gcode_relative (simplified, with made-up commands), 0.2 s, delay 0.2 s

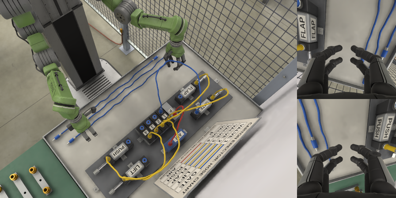R 550 -287 77, 26 2 -97, 97 -3 26, 20, tips 19 -18 146, 18 18 147, -18 18 147, -18 -19 147. L 549 277 78, 17 -10 -98, -97 -17 -15, 20, tips 18 18 147, 18 -18 147, -18 -18 147, -18 19 147. Base. Camera 948 -294 1159, -29 28 -91, 67 74 1

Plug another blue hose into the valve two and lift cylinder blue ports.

T1 G91 G1 X-20.9 Y-24.4 Z-8.3 A0.3 B4.9 C0.3 S19.9
T2 G91 G1 X-25.0 Y1.6 Z-8.7 A0.9 B2.3 C-2.2 S20.5
